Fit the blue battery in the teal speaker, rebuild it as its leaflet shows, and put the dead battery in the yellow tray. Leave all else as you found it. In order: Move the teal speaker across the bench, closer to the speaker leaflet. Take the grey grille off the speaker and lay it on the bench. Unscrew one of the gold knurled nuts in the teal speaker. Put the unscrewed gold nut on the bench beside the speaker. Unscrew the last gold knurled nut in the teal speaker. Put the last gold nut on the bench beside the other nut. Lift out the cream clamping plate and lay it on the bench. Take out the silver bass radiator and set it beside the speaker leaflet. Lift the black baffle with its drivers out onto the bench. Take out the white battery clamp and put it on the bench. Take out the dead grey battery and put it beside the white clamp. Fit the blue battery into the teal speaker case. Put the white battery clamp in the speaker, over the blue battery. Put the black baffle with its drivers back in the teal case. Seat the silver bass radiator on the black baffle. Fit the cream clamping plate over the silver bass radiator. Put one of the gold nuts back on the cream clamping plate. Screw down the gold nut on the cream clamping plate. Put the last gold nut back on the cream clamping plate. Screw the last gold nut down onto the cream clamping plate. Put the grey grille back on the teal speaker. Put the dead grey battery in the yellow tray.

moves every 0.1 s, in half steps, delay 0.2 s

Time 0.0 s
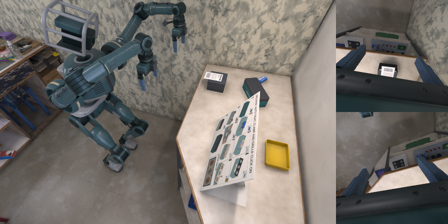C548 R471640433501600500544499590110e414598385 L512640517500600500543500590110e455600563

hold
R500494500 L500494500
R500482500e500482500 L500482500e500482500
R500466500e500464500 L500466500e500464500
R500454500e500456500 L500454500e500456500
R500448500e500456502 L500448500e500454496
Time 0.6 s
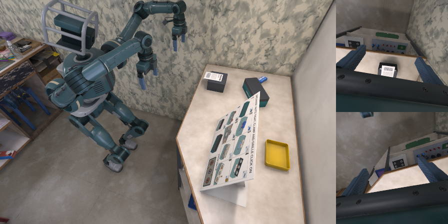C548 R471635433501600500544499590110e414594386 L512634517500600500543500590110e455596563

R500452500e500456502 L500452500e500456498
R500458500e500458500 L500458500e500458500
R500462500e500458500 L500462500e500460500
R500470500e500462498 L500470500e500462502
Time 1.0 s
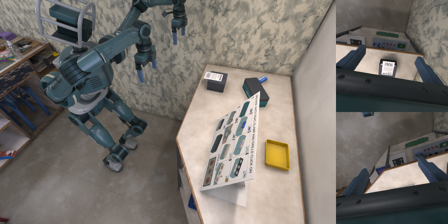C548 R471624433501600500544499590110e414584386 L512624517500600500543500590110e455586562

R500482500e502474496 L500484500e500476504
hold
L500500500
hold
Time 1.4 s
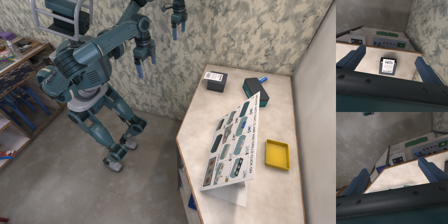C548 R471621433501600500544499590110e414579385 L512621517500600500543500590110e455581563

hold
hold
R500500500 B503502496
B511507486
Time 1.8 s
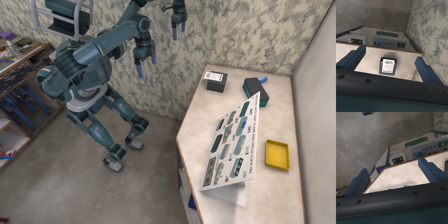C548 R471621433501600500544499590110e414579385 L512621517500600500543500590110e455581563

B521513473
B530519461
B538524452
B545527444
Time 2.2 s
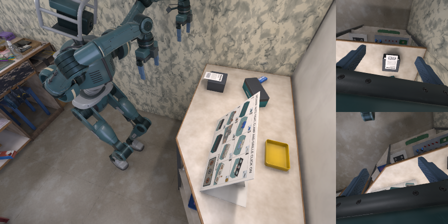C548 R479621426501600500552499585110e417579384 L528621505500600500552500586110e471581558

B549529438
B552531434
B552531433
B551530435
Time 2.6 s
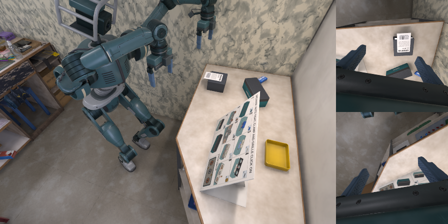C548 R494621407501600500568499574110e424579379 L557621476500600500567500574110e509581539

B547527440
B541525447
B534521456
B526516467
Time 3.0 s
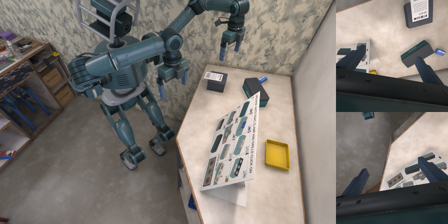C548 R503621390501600500579499562110e430579372 L576621448500600500578500563110e544581514

B517510478
hold
hold
hold
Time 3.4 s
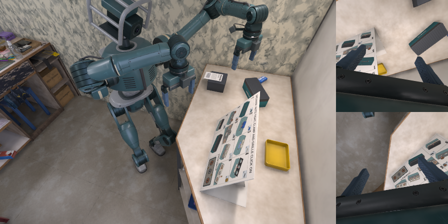C548 R506621382501600500583499556110e432579369 L583621434500600500582500557110e556581503

hold
hold
hold
hold
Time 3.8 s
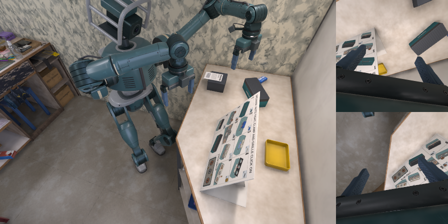C548 R505621383501600500583499556110e432579369 L583621435500600500582500557110e555581503

hold
L504500502
L509498511499498498500
L516496518497496499500
L522494526496496498500e496502519
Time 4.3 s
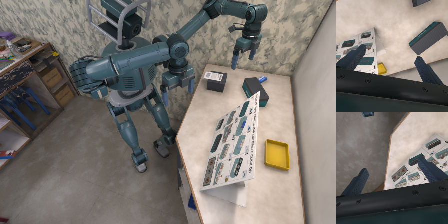C548 R506621383501600500583499556110e432579369 L584621436501600500582500557110e555581504

L529494534496494498500e492500524
L532494541496494498500e493504529
L536496548495492496500e494510535
L542500556495492496500e494514538
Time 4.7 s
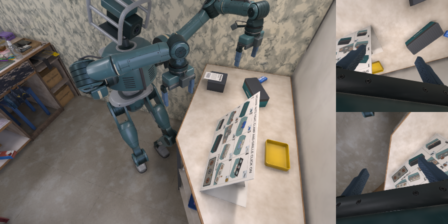C548 R505621383501600500583499556110e432579369 L590620443502600497579501561110e554582510

L543502563493492497500e493518540
L544506567493492500500e492522543
L544512571493492500500e493526545
L542520575494492499500e493530545
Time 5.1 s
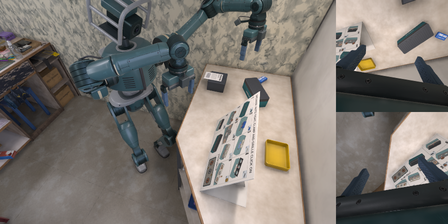C548 R506621383501600500583499556110e432579369 L598620455504600492576502565110e553586519

L540528576494492502500e494536542
L538538573492494503500e497540540
L536546570492498503500e498544537
L532554563495500503500
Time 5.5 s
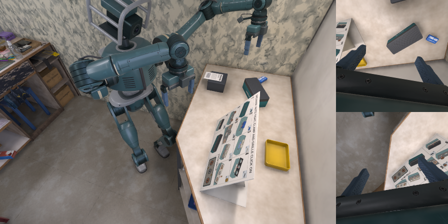C548 R506621383501600500583499556110e432579369 L608626473503599486572508569110e552594528

L526562555496502505500
L524566544494504506500e508554519
L520570535494508506500e510556512
L517572522497510507500e512552504
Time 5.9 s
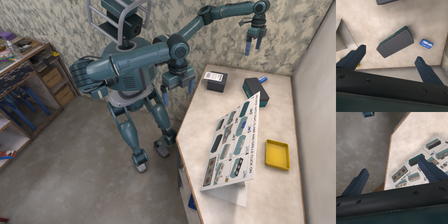C548 R506621383501600500583499556110e432579369 L613638484500598481573513568110e553606534

L515572509497512507500e517552496
L513570498499516506500e518552491
L511566488499518503500e519544485
L510560479499520503500e521540481
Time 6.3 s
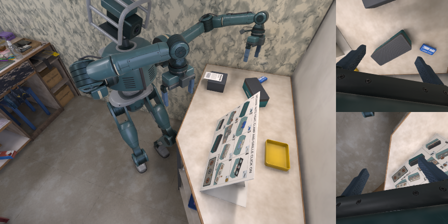C548 R506621383501600500583499556110e432579369 L617655488493597478578519559110e556617534

L510552472501522502500e521534474
L511544466503524498500e521524470
L511538466505524497500
L512526464505524497500
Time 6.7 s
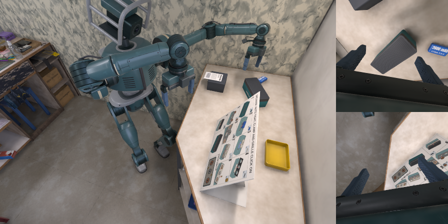C548 R506621383501600500583499556110e432579369 L619666483488597480586520547110e560625528

L512518464504524495500e520514465
Re499498498 L513510465506522494500e515496469
L515504469507520493500e515492469
Re500504500 L518496469508522490500e516488466
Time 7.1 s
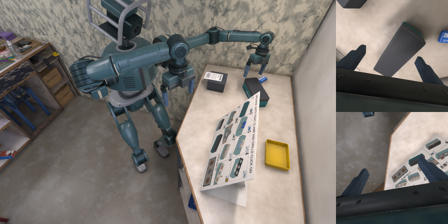C548 R506621383501600500583499556110e432579369 L622672475488598485594516531110e565628521

L516492473508520490500e511488469
L513490480508516490500e508490476
L512488482507514493500e506488477
L513488484507514493500e506486477
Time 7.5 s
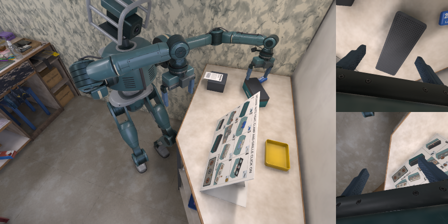C548 R506621383501600500583499556110e432579369 L625670468494600494598507516110e568625515

L512488490506510494500e505488482
L509488492506508494500e502490489
L507490493504506495500e502492492
L506492494502504496500e499494496
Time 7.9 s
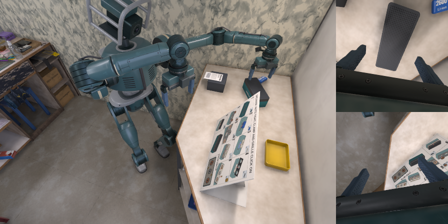C548 R506621383501600500583499556110e432579369 L628667466498600499600502508110e569623511

L503496498
L502498499500502500500
hold
hold
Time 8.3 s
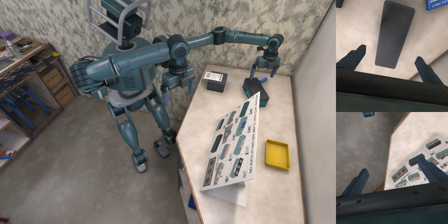C548 R506621383501600500583499556110e432579369 L629666465500600500600500506110e569622510

hold
hold
L498500501
hold
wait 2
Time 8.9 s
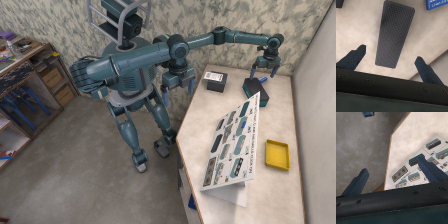C548 R506621383501600500583499556110e432579369 L629666465500600500600500506110e569622510

L498518501502500499495
L497538499
L497554499
L497562499500502500500
L499566498
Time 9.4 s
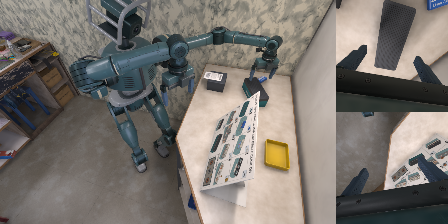C548 R506621383501600500583499556110e432579369 L628672465500600501600500506105e569624511

L499568498
L500566500
L500560500
L500550500
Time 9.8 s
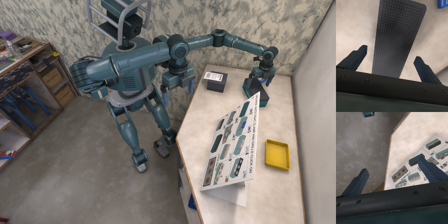C548 R506621383501600500583499556110e432579369 L628686465500600501600500504105e569627511

L500538500499500498482
L500520500
L500508500
hold
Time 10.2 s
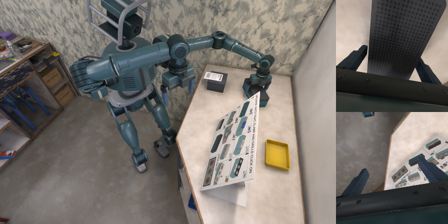C548 R506621383501600500583499556110e432579369 L628696465501600500600499504095e569629510

L500500500500500500460
L500500500500500500460
L500500500500500500460
L500500500500500500490
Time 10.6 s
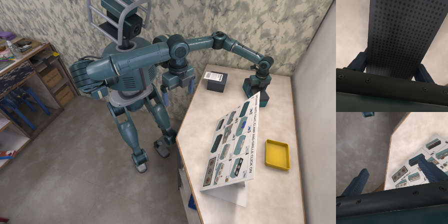C548 R506621383501600500583499556110e432579369 L628697465501600500600499504080e569629510

L500500500500500500490
L500500500500500500490
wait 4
L500484500
L500466500
L500442500
L499422498
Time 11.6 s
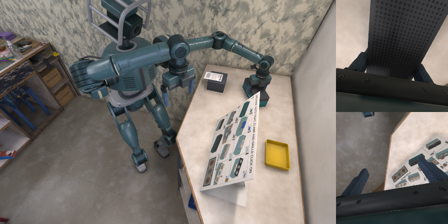C548 R506621383501600500583499556110e432579369 L628694465500600501600500504080e569628511

L500416500e498478501
L500422500
L500438500
L499454498
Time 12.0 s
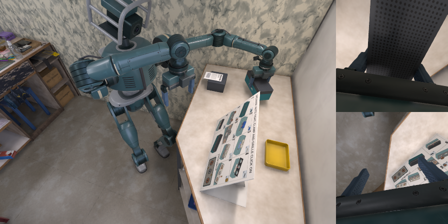C548 R506621383501600500583499556110e432579369 L628678465501600500600499505080e569624512

L499472498
hold
hold
hold
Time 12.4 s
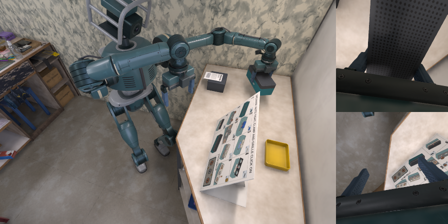C548 R506621383501600500583499556110e432579369 L628672465500600500600499505080e569623511

B498501499
B494507494
B488514486
B483522480
B479527475
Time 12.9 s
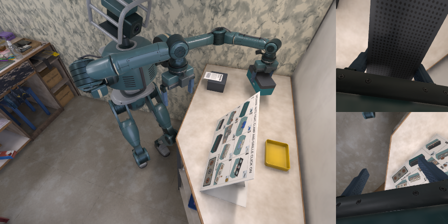C548 R505621385501600500584499555110e431579373 L629672464501600501600499503080e571623512

B476531472
B475533470
B475533470
B477530472
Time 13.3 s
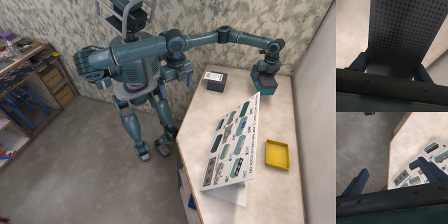C548 R503621397501600500589499546110e429579390 L634672465501600500600499493080e579623517

B480526476
B484520481
B489513487
B495506494
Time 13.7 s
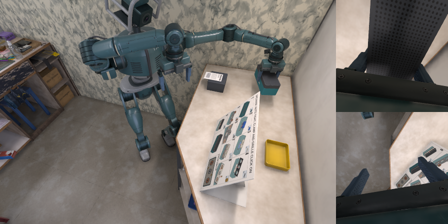C548 R503621406501600500592499540110e428579405 L638672464500600500599500486080e588623521

hold
hold
hold
hold
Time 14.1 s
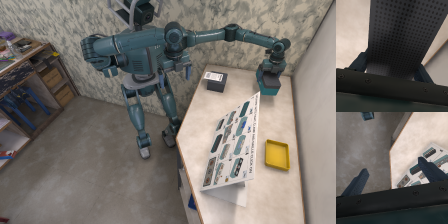C548 R503621406501600500592499540110e428579407 L638672464501600500599499486080e589623521

L484478498500514500500
L465462492500528500500
L432462485500544500500
L403472480500556500500
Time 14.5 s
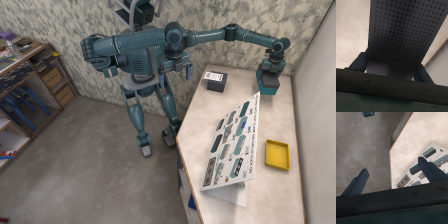C548 R503621406501600500592499540110e428579407 L635669463501600500597500476080e589623523

L387480478500560500500
L384486475499562501500
L383490477500564503500
L383492477501564501500
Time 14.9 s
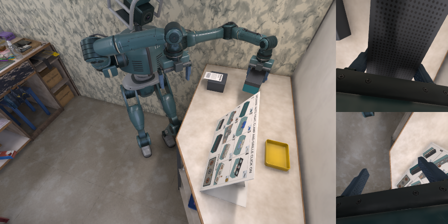C548 R503621406501600500592499540110e428579407 L612665458501600500577499436080e587624529

L382496475500564500500
L382500475500564500500
L384506475500562503500
L392512477500560503500e505492468
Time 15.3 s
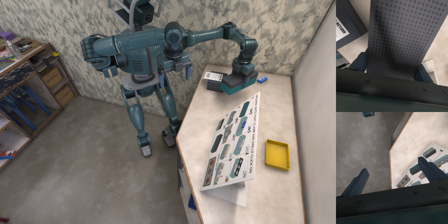C548 R503621406501600500592499540110e428579407 L584665453501600500532499405080e588624528

L417522483501550501500e505490473
L448528489500536500500
L475520494500520503500
hold
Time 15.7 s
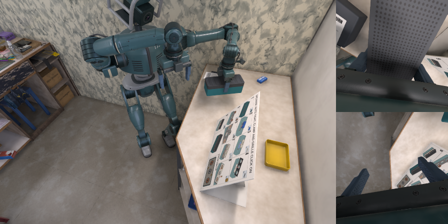C548 R503621406501600500592499540110e428579407 L568670449501600500499500400080e589623522

L500496500500500500500
hold
L500498500
L499512499
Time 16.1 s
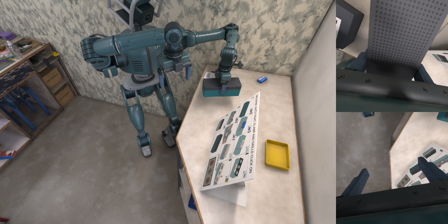C548 R503621406501600500592499540110e428579407 L568671449500600500498500400080e589623521

L500530500
L500546500
L500554500
L499556501
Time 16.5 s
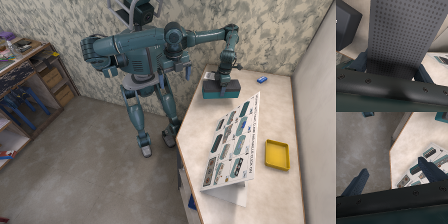C548 R503621406501600500592499540110e428579407 L568679449500600500498500400080e589624522

L500556500
L500554500
L500550500
L499538501
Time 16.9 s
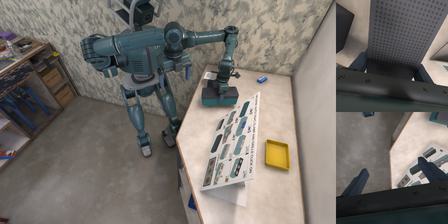C548 R503621406501600500592499540110e428579407 L568691449500600500498500400080e589627521

L499524501
L499508499
hold
hold
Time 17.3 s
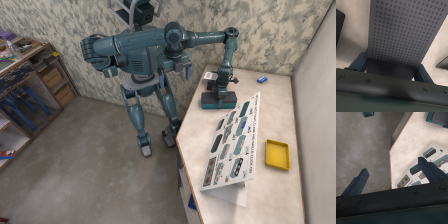C548 R503621406501600500592499540110e428579407 L568697449500600500498500400080e589628520

hold
L499502501500500500512
L499500501
hold
L500496500
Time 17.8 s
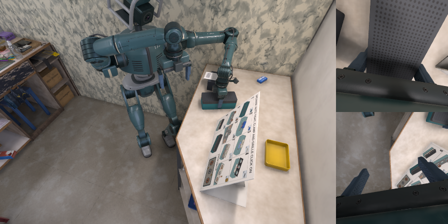C548 R503621406501600500592499540110e428579407 L568697449500600500498500400090e589628520

L500482500
L500464500
L500444500
L501430501
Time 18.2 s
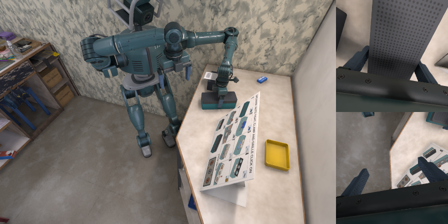C548 R503621406501600500592499540110e428579407 L568691449500600500498500400092e589628521

L501424501
L500426500
L500438500
L500454500e499486496
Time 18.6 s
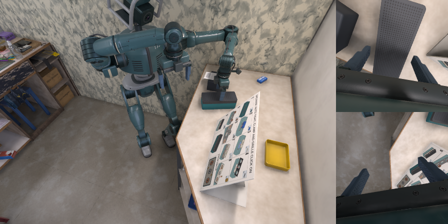C548 R503621406501600500592499540110e428579407 L568677449500600500498500400092e589625522

L500476500e500490497
L500492500e499492496
Le500498497
hold
